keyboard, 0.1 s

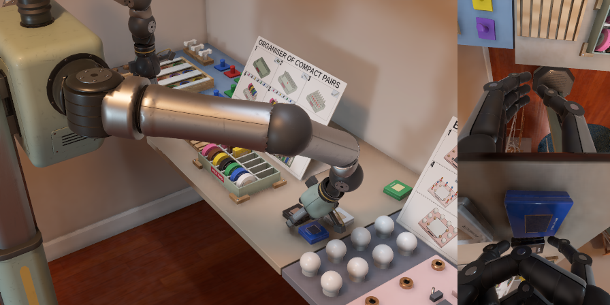R 155 1003 1215, -37 85 39, -79 -6 -61, 64, tips 0 -50 140, 23 -44 48, 0 31 147, -23 -45 45. L -260 853 1612, 0 100 0, 54 0 -84, 10, tips 0 15 145, 23 -13 147, 0 -13 147, -23 -13 146. Base. Camera 1020, -2 55 84, 100 3 0

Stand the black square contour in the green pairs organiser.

R> x1 thumb 0 1 1 middle 0 -5 0 L> x1
